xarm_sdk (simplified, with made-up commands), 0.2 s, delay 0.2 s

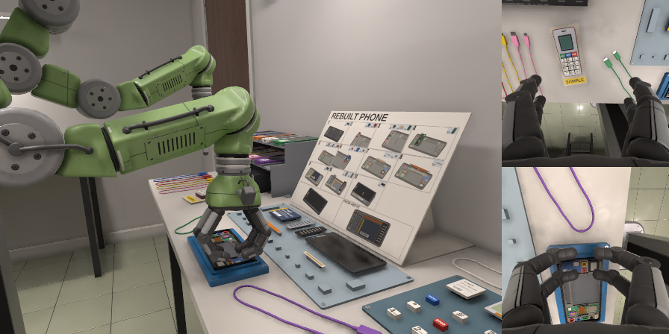R 356 -179 35, -11 -11 -99, -99 0 11, 20, tips 18 -18 131, 18 18 130, -18 18 130, -18 -18 131. L 431 289 173, 0 0 -100, 0 -100 0, 126, tips 18 74 147, 18 -74 147, -18 -74 147, -18 74 147. Base. Camera 207 -693 303, 34 92 -19, 93 -36 -5
right.set_servo_cartesian([356.5, -179.4, 34.7, 173.6, -6.1, -89.1])
right.set_gripper_position(134)
right.move_thumb(18.4, -17.9, 130.6)
right.move_index(18.4, 18.0, 130.3)
right.move_middle(-18.4, 18.1, 130.4)
right.move_ring(-18.4, -18.4, 130.6)
left.set_servo_cartesian([431.4, 289.4, 173.0, -180.0, 0.0, 0.0])
left.set_gripper_position(850)
left.move_thumb(18.4, 74.0, 146.6)
left.move_index(18.4, -74.1, 146.5)
left.move_middle(-18.4, -74.1, 146.5)
left.move_ring(-18.4, 74.1, 146.5)
base.move(0.0, 0.0, 0.0)

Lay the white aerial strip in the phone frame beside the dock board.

right.set_servo_cartesian([437.4, -195.7, 35.5, 176.4, -3.5, -89.4])
right.set_gripper_position(100)
right.move_thumb(18.4, -15.0, 128.9)
right.move_index(18.4, 14.1, 129.0)
right.move_middle(-18.4, 14.1, 128.7)
right.move_ring(-18.4, -13.3, 128.8)
left.set_servo_cartesian([431.9, 289.3, 172.8, -180.0, 0.0, 0.0])
base.move(0.1, 0.0, 0.0)
